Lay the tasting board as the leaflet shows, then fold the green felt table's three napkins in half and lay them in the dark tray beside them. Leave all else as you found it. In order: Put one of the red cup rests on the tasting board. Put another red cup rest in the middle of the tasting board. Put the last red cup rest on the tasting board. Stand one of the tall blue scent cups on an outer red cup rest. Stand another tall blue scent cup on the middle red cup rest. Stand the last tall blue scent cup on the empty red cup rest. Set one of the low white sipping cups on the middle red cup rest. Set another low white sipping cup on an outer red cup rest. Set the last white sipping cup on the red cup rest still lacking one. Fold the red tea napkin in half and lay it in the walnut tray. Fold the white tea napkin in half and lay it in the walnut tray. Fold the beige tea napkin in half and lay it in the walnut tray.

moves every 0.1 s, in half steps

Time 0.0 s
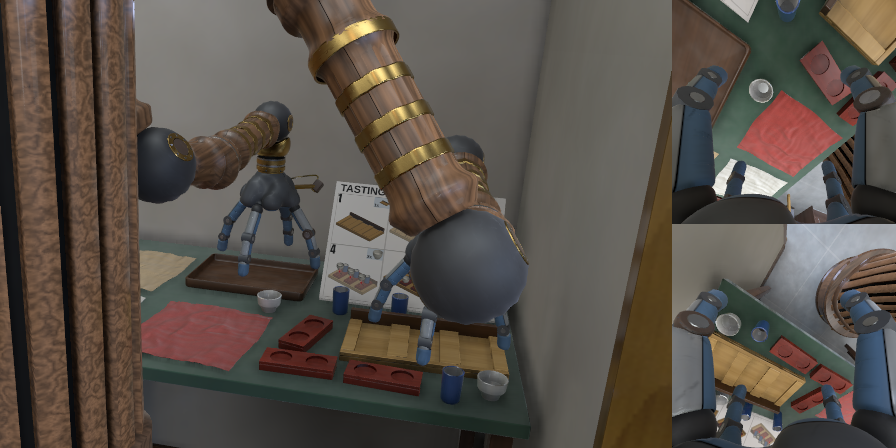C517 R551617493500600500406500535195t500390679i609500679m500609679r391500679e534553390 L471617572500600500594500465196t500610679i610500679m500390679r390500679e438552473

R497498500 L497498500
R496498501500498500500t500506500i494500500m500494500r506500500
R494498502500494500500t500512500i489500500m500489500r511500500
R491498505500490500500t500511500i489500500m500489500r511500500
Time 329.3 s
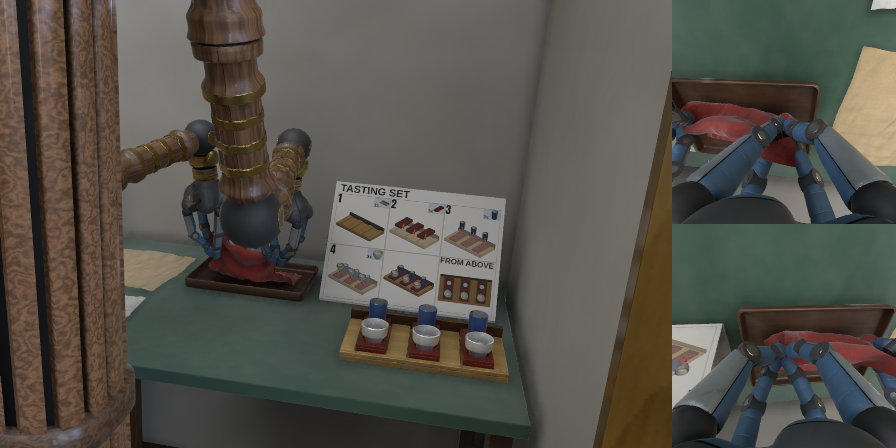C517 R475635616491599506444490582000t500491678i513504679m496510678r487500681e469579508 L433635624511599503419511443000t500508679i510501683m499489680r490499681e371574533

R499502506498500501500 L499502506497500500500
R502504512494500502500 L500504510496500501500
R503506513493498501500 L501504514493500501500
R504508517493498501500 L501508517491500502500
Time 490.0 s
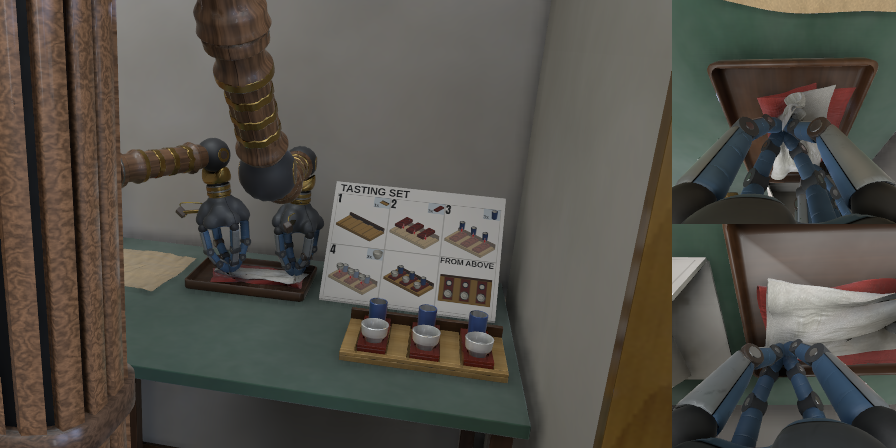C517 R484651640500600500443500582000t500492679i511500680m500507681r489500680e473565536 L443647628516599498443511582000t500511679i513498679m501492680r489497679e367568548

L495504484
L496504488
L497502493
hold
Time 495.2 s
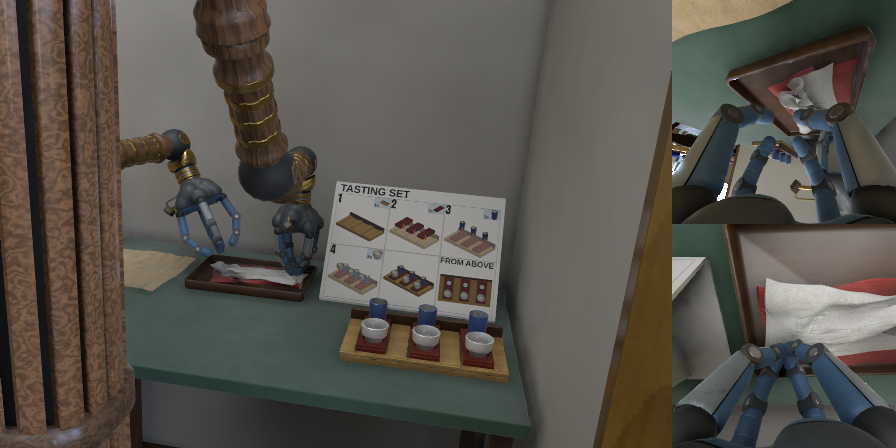C517 R484651640500600500443500582000t500492679i511500680m500507681r489499680e473565536 L436634629548581466486545588044t500532679i532500679m500469679r468500679e360564557

hold
hold
hold
L499500498501498502500
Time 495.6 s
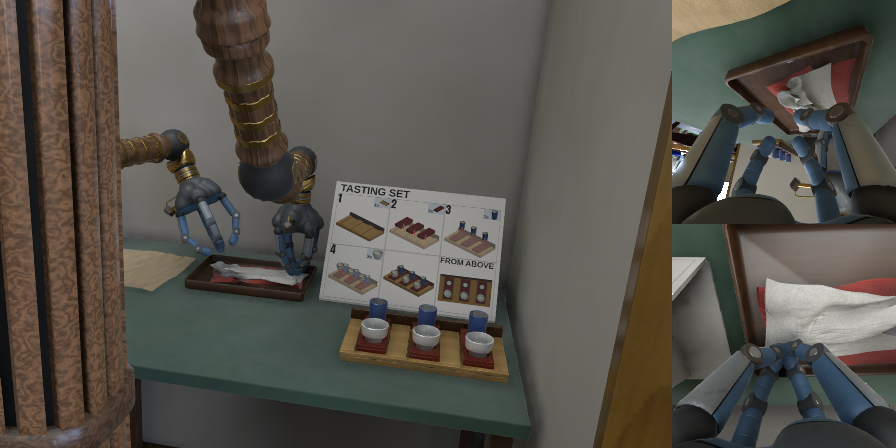C517 R484651640500600500443500582000t500492679i511500680m500507681r489499680e473565536 L436634629548581466486545588044t500532679i532500679m500469679r468500679e360564558

L502500499502494506500
L503500500502490509500
L506502501504488512500
L507502502506484513500
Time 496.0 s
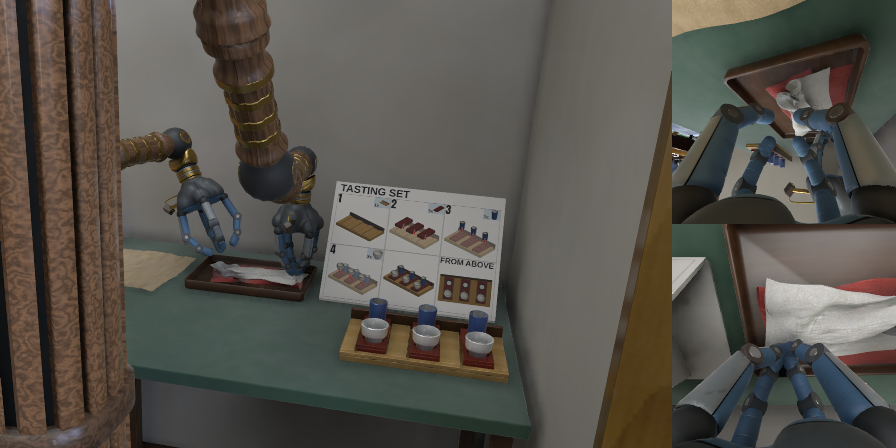C517 R484651640500600500443500582000t500492679i511500680m500507681r489499680e473565536 L436635630545584471477542588044t500532679i532500679m500469679r468500679e360565556

L510502502505480516500
L508502504507480518500
L507504502507480518500
L507504502507480518500
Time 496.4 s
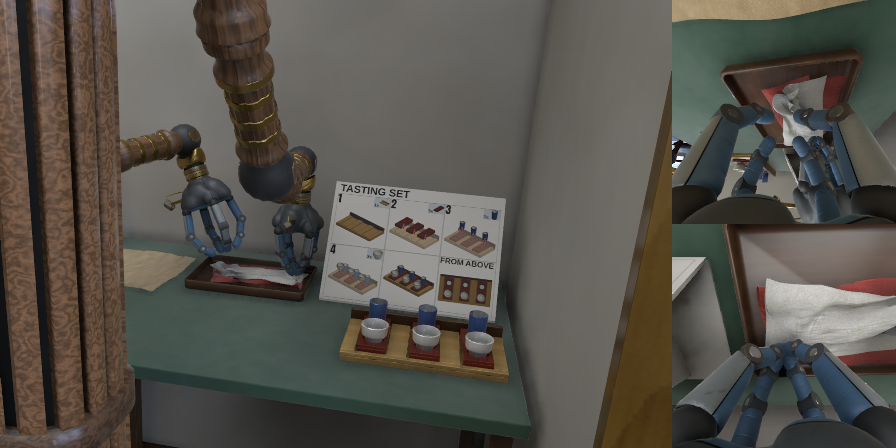C517 R484651640500600500443500582000t500492679i511500680m500507681r489499680e473565536 L438636631537591481459535584044t500532679i532500679m500469679r468500679e361567553

L510502502507480518500
L511502504505480516500
L508502504505480516500
L508502504507480518500e526492500
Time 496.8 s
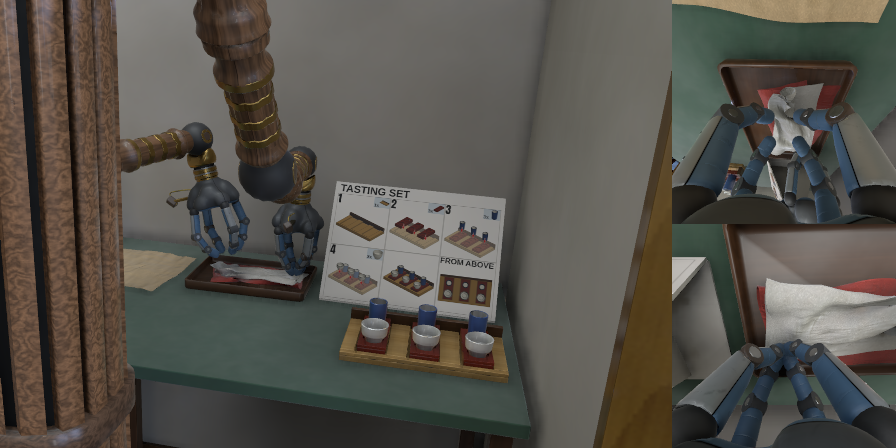C517 R484651640500600500443500582000t500492679i511500680m500507681r489499680e473565536 L440637633528596490443525578044t500532679i532500679m500469679r468500679e364567551

L508504504507482518500
L507504502505484516500
L505502503506486513500
L506502501503488510500
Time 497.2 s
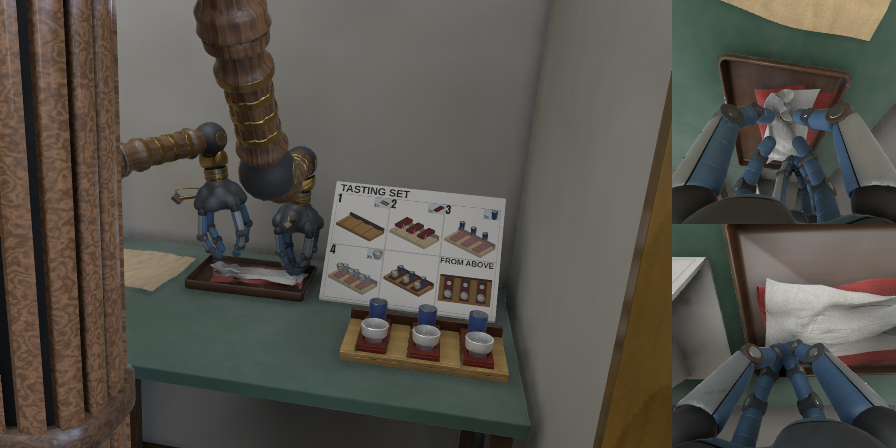C517 R484651640500600500443500582000t500492679i511500680m500507681r489499680e473565536 L441638634517599496431514571044t500532679i532500679m500469679r468500679e368566551

L503500500502492506500
hold
hold
hold
Lt500498500i507500499m500502500r493500499
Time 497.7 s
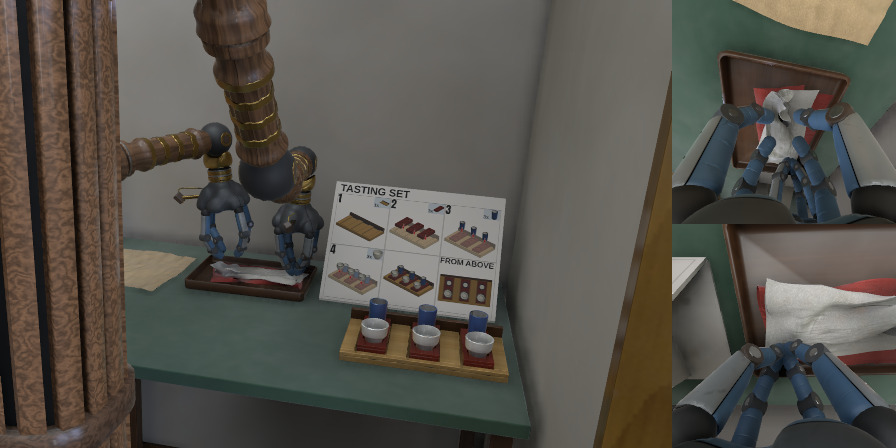C517 R484651640500600500443500582000t500492679i511500680m500507681r489499680e473565536 L441638634514599498428512568044t500532679i532500679m500469679r468500679e369565552

Li516500504r484500504
Li516500504r484500504
Li516500504r484500504
Li517500502r483500502
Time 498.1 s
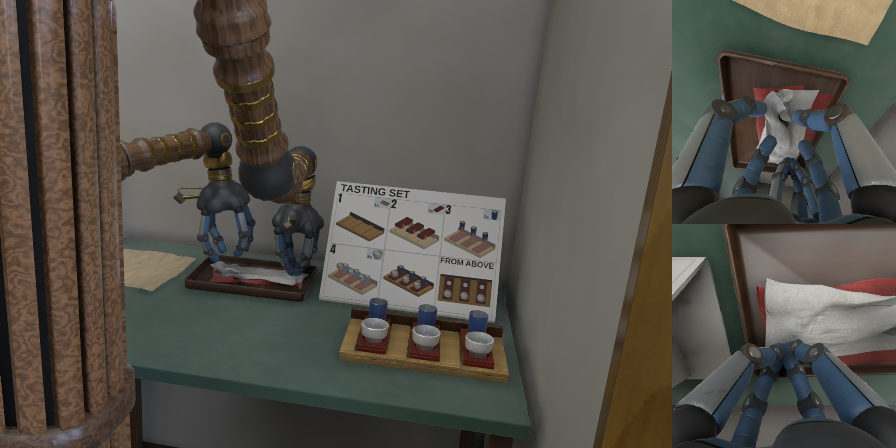C517 R484651640500600500443500582000t500492679i511500680m500507681r489499680e473565536 L441638634514599498428512568040t500530679i549500682m500470679r451500683e369565552

Li517500502r483500502
Li517500501r483500501
Li517500500r483500500
Li517500499r483500499
